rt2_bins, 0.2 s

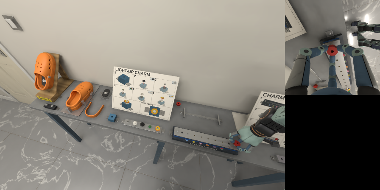R 399 -208 70, 0 0 -100, -69 73 0, 26, tips 0 -22 146, 18 11 146, -17 9 146. Base. Camera 47 230 730, 63 17 -76, 26 -97 0

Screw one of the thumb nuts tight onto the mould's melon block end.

0 128 128 124 128 128 128 236 128 128 128 128 128 128 128 128 128 128 128 128
